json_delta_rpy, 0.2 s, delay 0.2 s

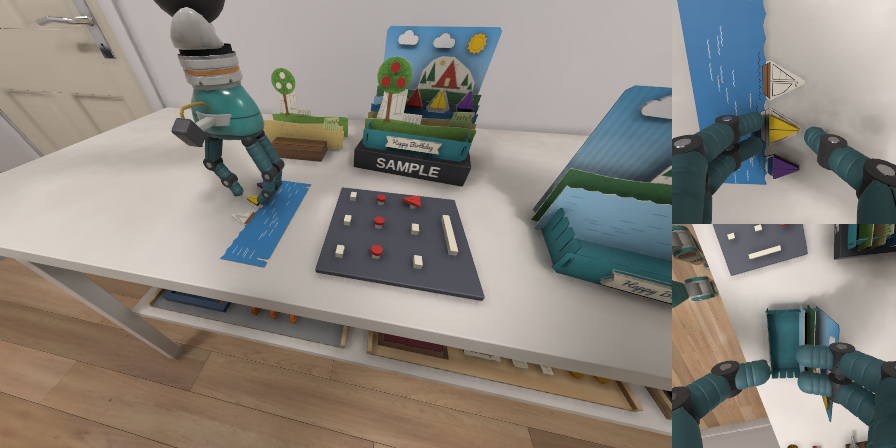R 440 -216 274, 0 0 -100, 98 -20 0, 19, tips 0 -19 129, 12 17 130, -12 17 131. L 461 210 25, 0 -1 -100, 5 100 -1, 33, tips 0 26 146, 12 -25 147, -12 -25 147. Base. Head 11 43. Camera 189 16 230, 72 14 -68, 19 -98 0

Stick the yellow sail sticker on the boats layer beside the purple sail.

{"left": {"position": {"x": -0.5, "y": -0.1, "z": -0.2}, "grip": 0.26}}
